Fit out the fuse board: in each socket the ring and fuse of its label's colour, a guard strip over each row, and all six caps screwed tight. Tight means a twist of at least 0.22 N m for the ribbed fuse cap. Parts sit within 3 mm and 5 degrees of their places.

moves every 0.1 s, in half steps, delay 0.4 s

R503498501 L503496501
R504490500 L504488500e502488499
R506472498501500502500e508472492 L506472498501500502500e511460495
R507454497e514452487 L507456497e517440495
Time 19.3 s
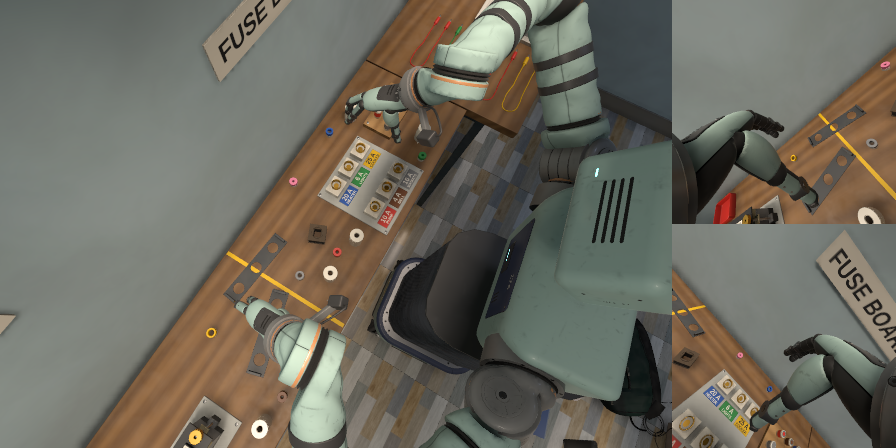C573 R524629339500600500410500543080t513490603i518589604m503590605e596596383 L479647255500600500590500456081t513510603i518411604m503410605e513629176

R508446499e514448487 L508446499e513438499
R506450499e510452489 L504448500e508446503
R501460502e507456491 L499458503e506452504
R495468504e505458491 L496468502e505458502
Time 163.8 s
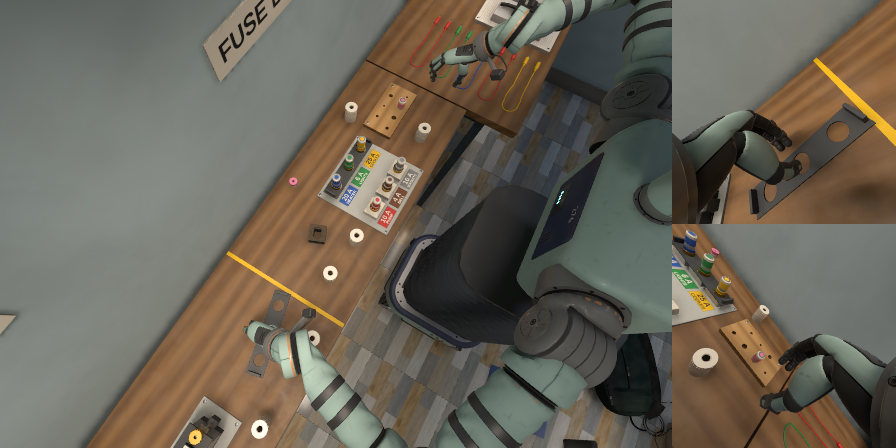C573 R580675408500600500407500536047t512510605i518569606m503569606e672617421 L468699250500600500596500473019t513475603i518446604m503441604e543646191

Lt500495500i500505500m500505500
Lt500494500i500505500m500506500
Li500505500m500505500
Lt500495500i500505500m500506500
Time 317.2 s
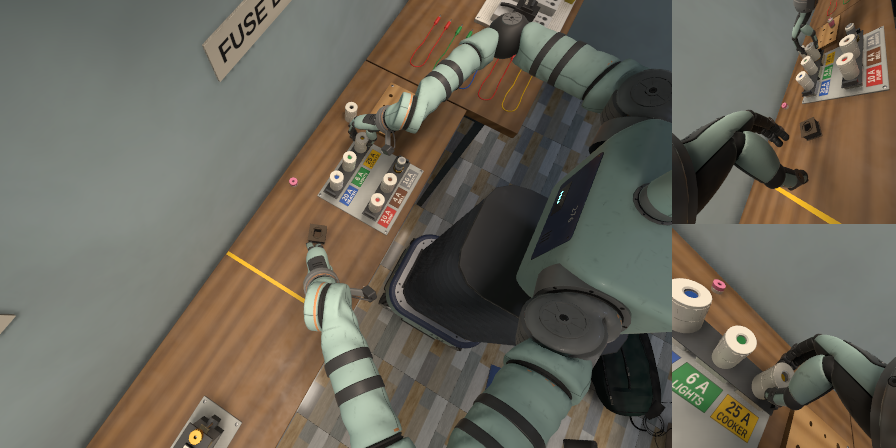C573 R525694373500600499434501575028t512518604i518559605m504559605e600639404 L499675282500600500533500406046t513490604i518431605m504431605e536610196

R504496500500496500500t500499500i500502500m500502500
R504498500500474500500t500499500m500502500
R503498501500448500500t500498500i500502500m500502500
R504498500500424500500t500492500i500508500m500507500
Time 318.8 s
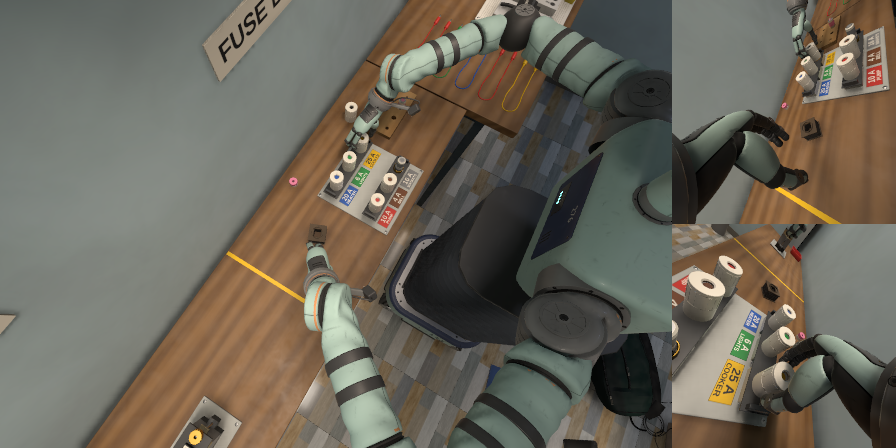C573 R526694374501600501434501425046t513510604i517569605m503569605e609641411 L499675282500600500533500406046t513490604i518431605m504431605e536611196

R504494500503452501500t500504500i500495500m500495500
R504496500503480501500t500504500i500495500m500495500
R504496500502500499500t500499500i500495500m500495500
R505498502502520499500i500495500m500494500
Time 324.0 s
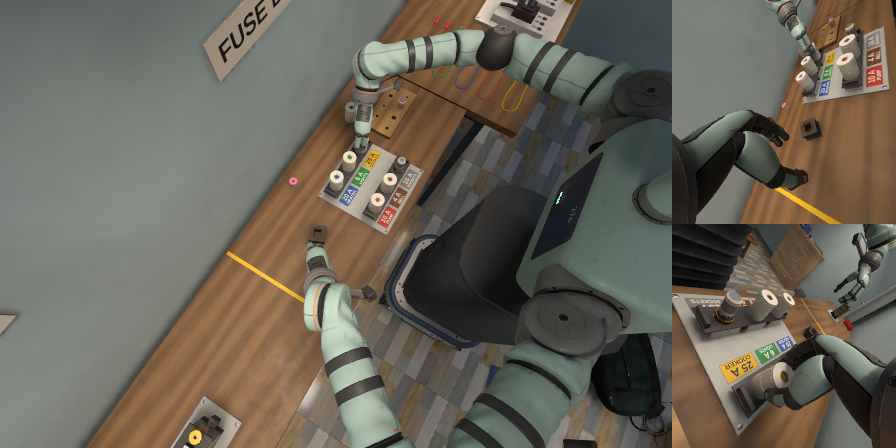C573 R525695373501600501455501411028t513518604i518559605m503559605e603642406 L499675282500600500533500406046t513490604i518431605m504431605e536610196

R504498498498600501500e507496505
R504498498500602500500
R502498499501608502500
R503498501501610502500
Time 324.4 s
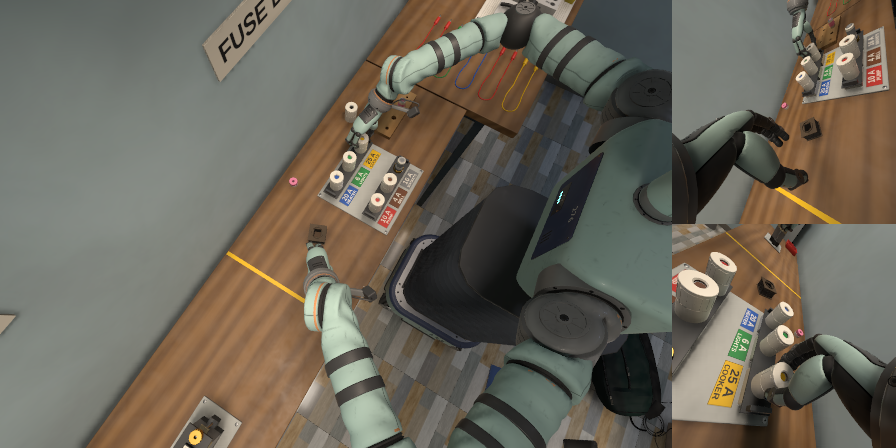C573 R525695373501600500408501460028t512518604i518559605m503559606e611635413 L499675282500600500533500406046t513490604i518431605m504431605e536610196

R503498501501610502500
R500498500502604499500
R502498499502592499500
R503496501502568499500t506523493
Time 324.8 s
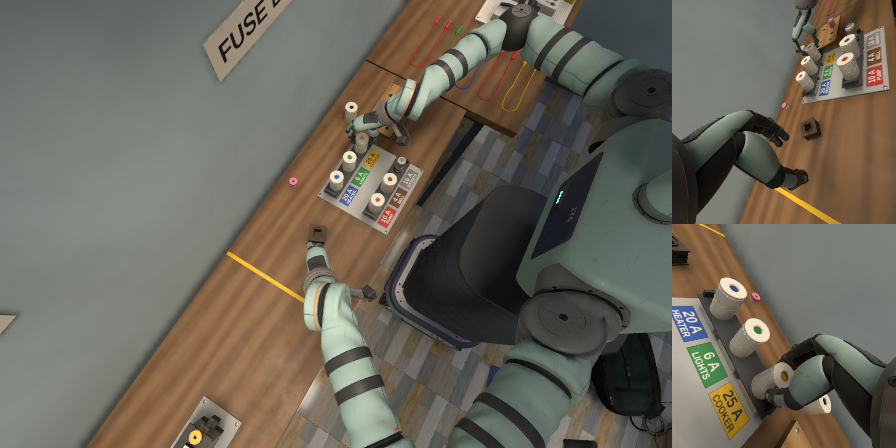C573 R525695373500600498412501548028t512518604i518559605m504559606e607638410 L499675282500600500533500406046t513490604i518431605m504431605e536610196

R504496503502538499500
R505496502502518499500t511523493
R505496502502508499500t513523493
hold
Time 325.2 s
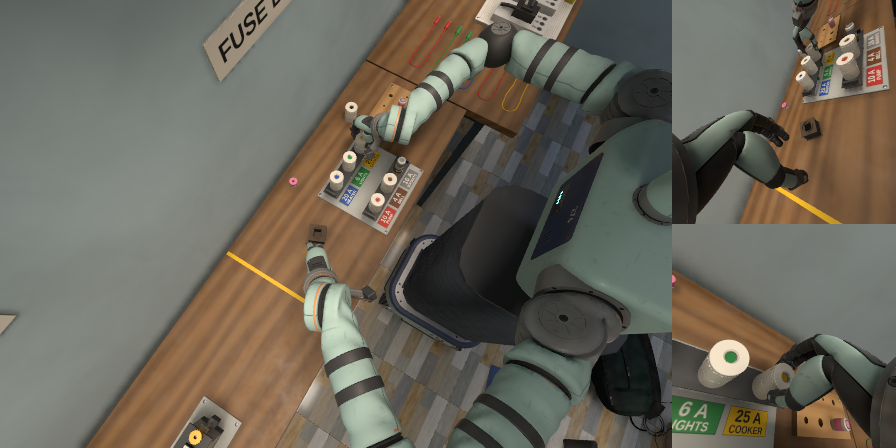C573 R525695373499600499451501587027t507519604i519558605m504560606e595639400 L499675282500600500533500406046t513490604i518431605m504431605e536610196

Rt514524493
hold
hold
hold
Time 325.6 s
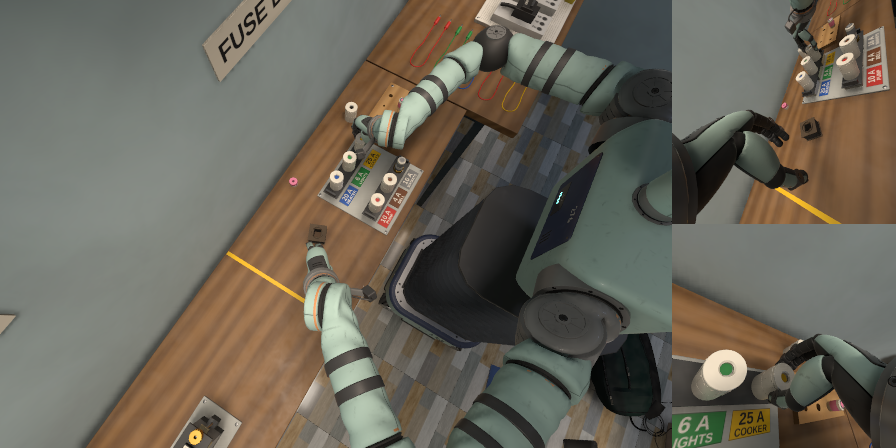C573 R525695374500600500457500590027t507518604i519558605m504559606e594639398 L499675282500600500533500406046t513490604i518431605m504431605e536610196

Rt512523493
Rt507511498i499493498m499495498
Rt500499500i500501500m500501500
hold
Rt500498500i500501500m501502500
Rt501498500i500502500m500502500
R503496501t501497500i500503500m500503500
R503494501t503493500i499509499m500508499
R503484501t504494501i499507500
R504472503t504500501i499501500m499501500
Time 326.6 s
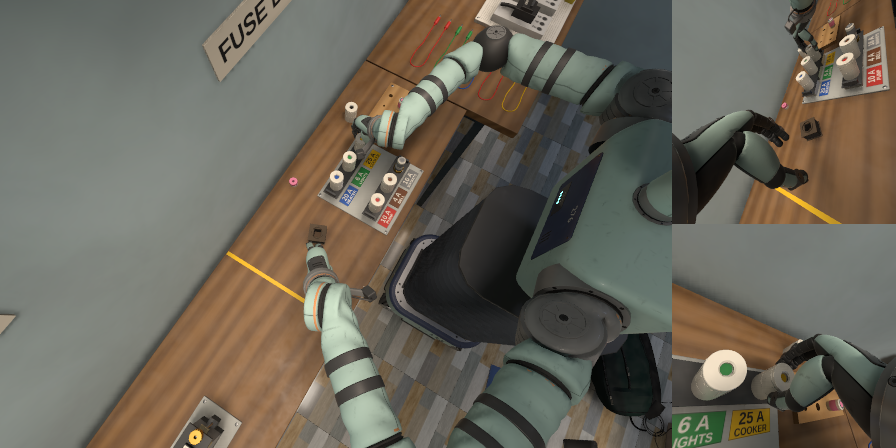C573 R525695373500600500458500591033t507516604i519561606m504562606e594639398 L499675282500600500533500406046t513490604i518431605m504431605e536610196

R505458504500490500500t503498500i499502500m499502500
R502448508500478500500t502499500
R499456523500470500500
R496474543500466500500i500501500
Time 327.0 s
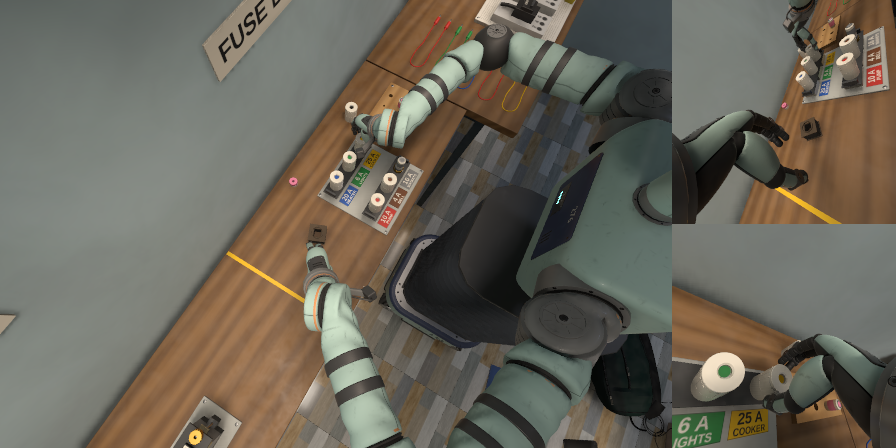C573 R525692373500600500458500591045t511510605i518568605m504568605e594637398 L499675282500600500533500406046t513490604i518431605m504431605e536610196

R492486554500464500500
R492494557500464500500
R492496557500464500500
R492498557498464501500
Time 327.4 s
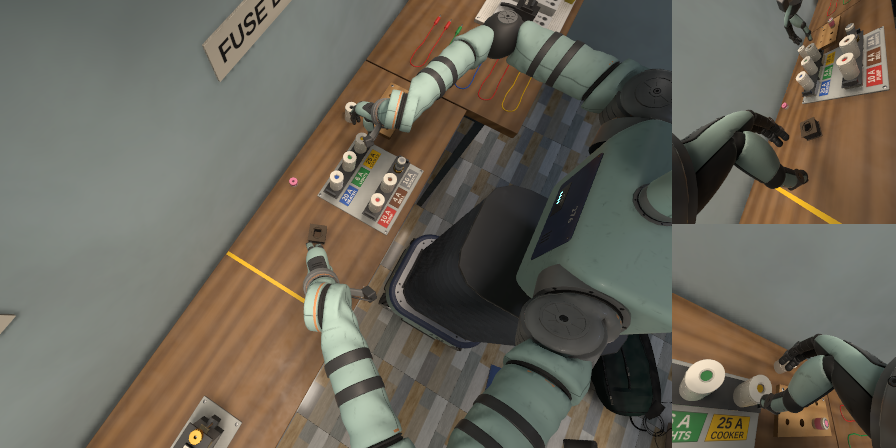C573 R524683380500600500437500578047t513509605i517569605m503569605e599634404 L499675282500600500533500406046t513490604i518431605m504431605e536610196

R492498557499462503500
R492498558501462502500
R494506553500464500500
R495518546500464500500
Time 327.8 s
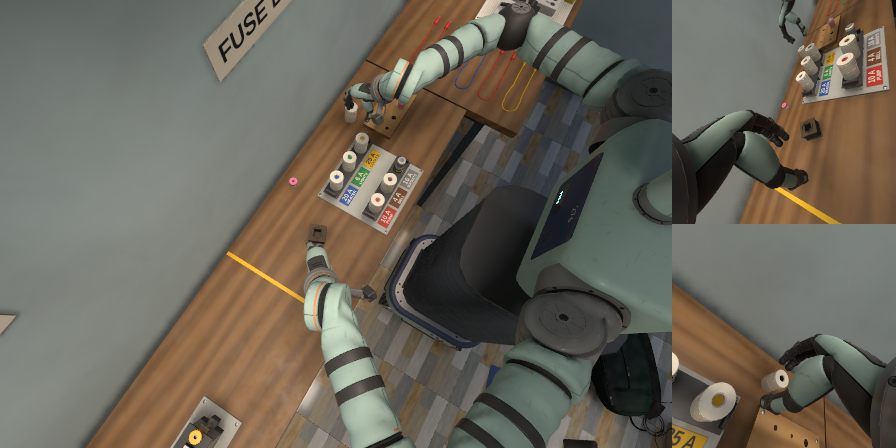C573 R521683391501600499420501560047t513509605i518569605m503569605e608635411 L499675282500600500533500406046t513490604i518431605m504431605e536610196

R496528531501466502500
R500536513501470502500
R502532504501480502500
R502522499
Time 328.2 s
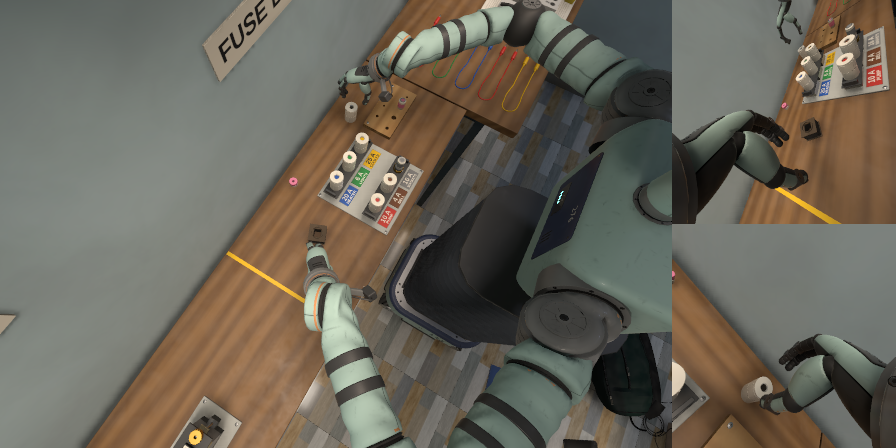C573 R519686404500600499405501533047t513509605i518569605m503569605e613637414 L499675282500600500533500406046t513490604i518431605m504431605e536610196

R504516498500498500500
R504512498
R502506499
hold
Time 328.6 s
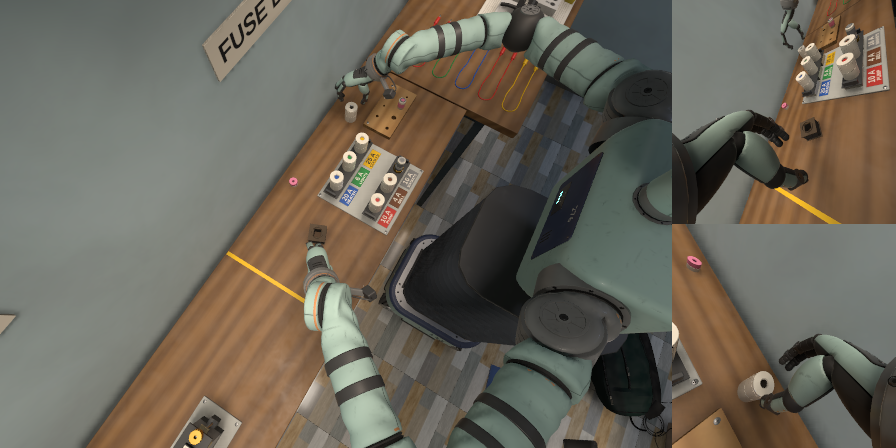C573 R519693405499600500402500521047t513509605i518569605m503569605e615641414 L499675282500600500533500406046t513490604i518431605m504431605e536610196

hold
hold
hold
R504506500
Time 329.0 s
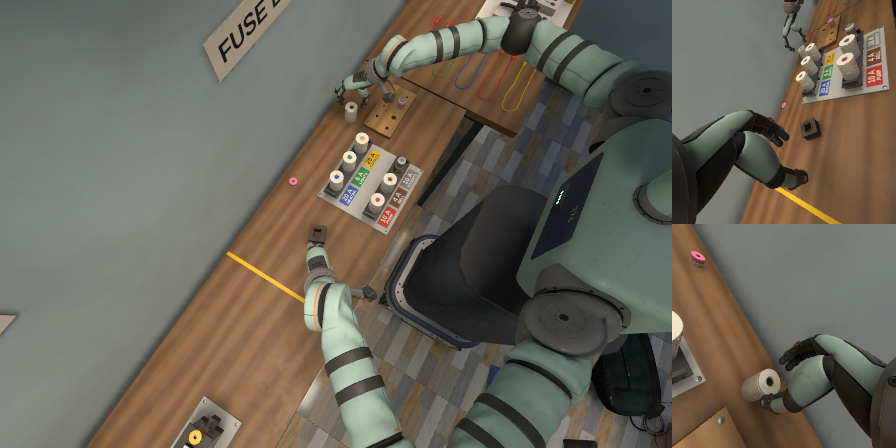C573 R519695404500600500402500521047t513509605i518569605m503569605e615642414 L499675282500600500533500406046t513490604i518431605m504431605e536610196

R502516499
R502524499
R502528499t500503500i500497500m500497500
R502522499t500505500i500495500m500495500
R503512501t500505500i500495500m500495500
Rt500505500i500495500m500495500
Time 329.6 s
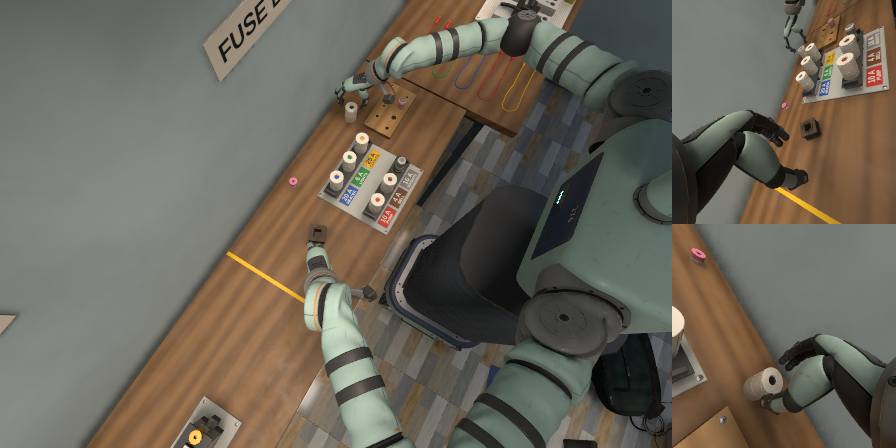C573 R519698404500600500402500521047t513509605i518569605m503569605e614644413 L499675282500600500533500406046t513490604i518431605m504431605e536610196

Rt500504500i500495500m500495500
Rt500504500i500495500m500495500
Rt500504500i500495500m500495500
Rt500499500i501500500m500495500
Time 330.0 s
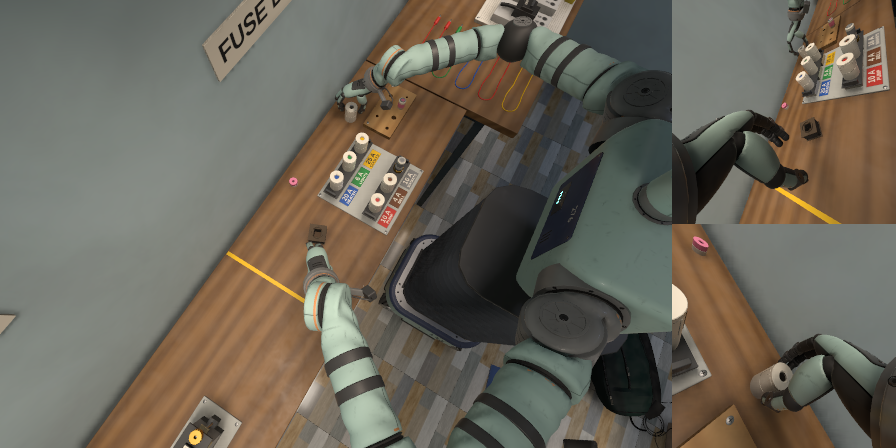C573 R519702404500600500402500521038t513513605i517565605m503565605e614646412 L499675282500600500533500406046t513490604i518431605m504431605e536610196

Rt500501500i500499500m500499500
Rt501511498i500494499m500498499
Rt501521495i499488497m500496498
Rt501519495
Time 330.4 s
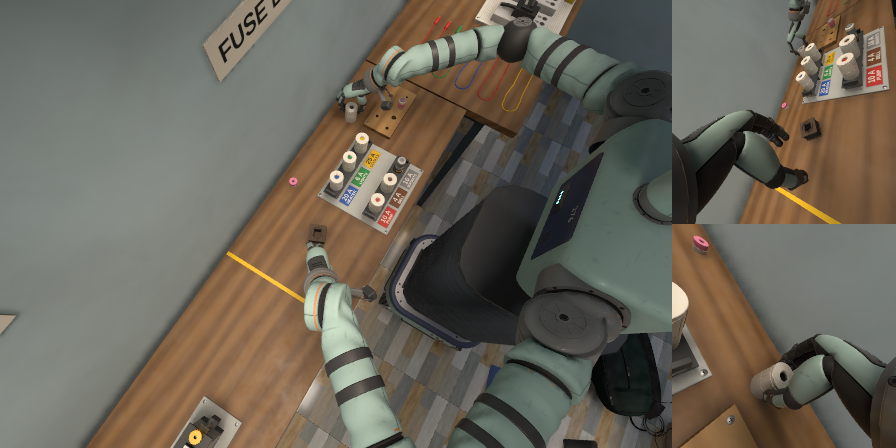C573 R519702404500600500402500521032t513515605i518561605m503559606e614646412 L499675282500600500533500406046t513490604i518431605m504431605e536610196

R502486499500494500500t501519495i499487497m500493498
R504472498500486500500
R505464497500476500500i500486496
R507460496500468500500t502519495m501493498
